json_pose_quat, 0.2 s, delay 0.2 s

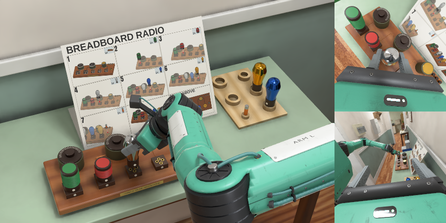R 481 -224 461, 9 99 -7, 99 -10 -9, 110. L 593 531 135, 57 30 -77, 47 -88 0, 43. Camera -190 1024 1082, 59 -45 -67, -60 -80 1
{"right": {"position": [0.481, -0.224, 0.461], "rotation": [0.482, -0.562, -0.469, -0.481], "gripper": 0.110}, "left": {"position": [0.593, 0.531, 0.135], "rotation": [0.082, -0.912, -0.228, -0.331], "gripper": 0.043}}

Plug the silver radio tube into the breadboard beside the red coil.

{"right": {"rotation": [0.482, -0.562, -0.469, -0.482]}, "left": {"position": [0.592, 0.531, 0.126], "gripper": 0.031}}
